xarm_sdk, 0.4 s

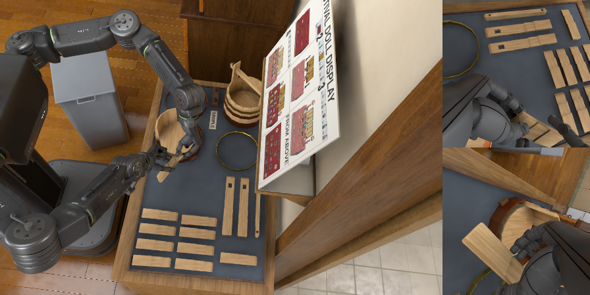R 531 -36 156, 79 13 -60, -43 81 -40, 43, tips 13 12 105, 20 67 106, 6 67 106, -8 34 54, -18 32 48. L 562 -10 175, -53 -60 -59, -73 -4 69, 2, tips 12 -30 104, 20 -45 106, 5 -46 105, -8 -34 49, -18 -34 43. Base. Camera 669 -495 1183, 2 46 -89, 99 8 6
right.set_servo_cartesian([531.5, -35.7, 156.1, -146.4, 44.1, -126.9])
right.set_gripper_position(448)
right.move_thumb(12.8, 11.8, 104.6)
right.move_index(19.7, 66.7, 105.6)
right.move_middle(5.7, 67.0, 105.6)
right.move_ring(-8.5, 33.5, 53.9)
right.move_little(-17.7, 32.4, 48.4)
left.set_servo_cartesian([562.2, -10.3, 175.3, 130.9, -24.8, -61.4])
left.set_gripper_position(26)
left.move_thumb(12.1, -30.5, 104.3)
left.move_index(20.3, -45.0, 105.8)
left.move_middle(5.0, -46.1, 105.2)
left.move_ring(-8.2, -34.2, 48.6)
left.move_little(-18.0, -33.6, 43.4)
base.move(0.0, 0.0, 0.0)

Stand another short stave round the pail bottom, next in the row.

right.set_servo_cartesian([504.9, -52.8, 168.5, -152.4, 41.5, -134.3])
right.set_gripper_position(451)
right.move_thumb(12.8, 12.0, 104.6)
right.move_index(19.6, 66.7, 105.6)
right.move_middle(5.7, 66.8, 105.5)
right.move_ring(-8.5, 33.5, 55.7)
right.move_little(-17.8, 32.7, 50.1)
left.set_servo_cartesian([556.7, -5.9, 176.1, 134.6, -23.5, -62.1])
left.set_gripper_position(0)
left.move_thumb(14.4, -42.7, 100.0)
left.move_index(18.3, -38.4, 103.3)
left.move_middle(5.2, -40.9, 103.1)
left.move_ring(-8.2, -35.5, 47.4)
left.move_little(-18.1, -34.9, 42.7)
base.move(-0.1, 0.0, 0.0)
